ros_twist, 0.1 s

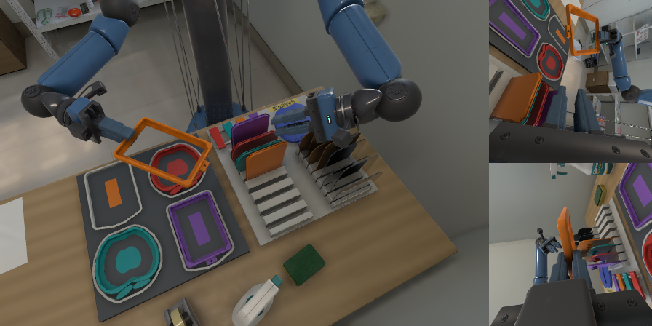R 497 -299 255, 60 79 -13, 1 -17 -98, 11. L 587 30 284, -36 -81 -47, -61 -17 77, 16. Base. Camera 901 -142 741, -47 14 -87, 29 96 0

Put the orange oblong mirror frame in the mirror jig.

right_twist: {linear: {x: -0.028, y: -0.179, z: -0.121}, angular: {x: -0.30, y: 0.84, z: -0.96}}
right_gripper: {position: 0.000}
left_twist: {linear: {x: 0.061, y: 0.208, z: -0.076}, angular: {x: 0.90, y: -0.83, z: -0.44}}
left_gripper: {position: 0.016}
cmd_vel: {linear: {x: 0.000, y: 0.000}, angular: {z: 0.00}}
